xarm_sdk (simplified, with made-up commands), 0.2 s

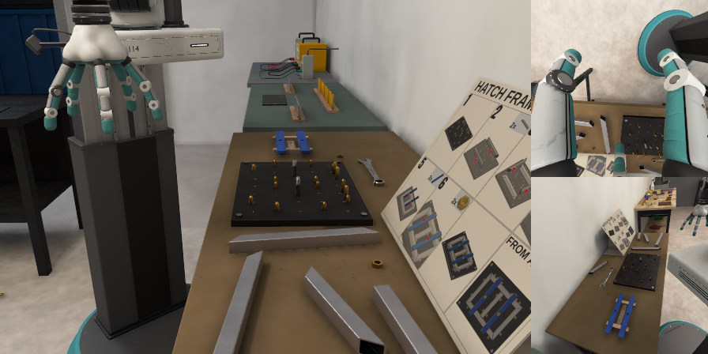R 441 -238 1096, 0 0 -100, 0 100 0, 158, tips 0 -90 147, 85 -28 147, 53 73 147, -53 73 147, -85 -28 147. Base. Camera 1205 -509 1255, -72 60 -34, 64 77 -1
arm.set_servo_cartesian([441.5, -237.6, 1096.1, 180.0, -0.1, -180.0])
arm.set_gripper_position(850)
arm.move_thumb(0.0, -89.8, 146.7)
arm.move_index(85.5, -27.9, 146.7)
arm.move_middle(52.8, 72.8, 146.7)
arm.move_ring(-52.8, 72.8, 146.7)
arm.move_little(-85.5, -27.9, 146.7)
base.move(0.0, 0.0, 0.0)

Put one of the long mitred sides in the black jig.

arm.set_servo_cartesian([441.5, -237.6, 1069.4, 180.0, -0.1, -180.0])
